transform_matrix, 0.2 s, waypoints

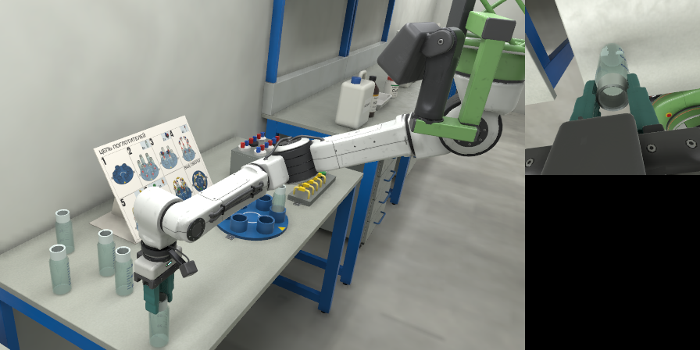R 885 244 916, 0 0 -100, -26 -97 0, 34. Base. Camera 562 937 1583, 17 -89 -42, -97 -23 10
matrix: 0.966 -0.259 -0.002 0.885 -0.259 -0.966 -0.002 0.244 -0.001 0.002 -1.000 0.916; gripper: 0.034
base: 0.000 0.000 0.000

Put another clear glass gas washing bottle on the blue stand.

matrix: 0.966 -0.259 -0.001 0.883 -0.259 -0.966 -0.002 0.237 -0.001 0.002 -1.000 0.937; gripper: 0.026
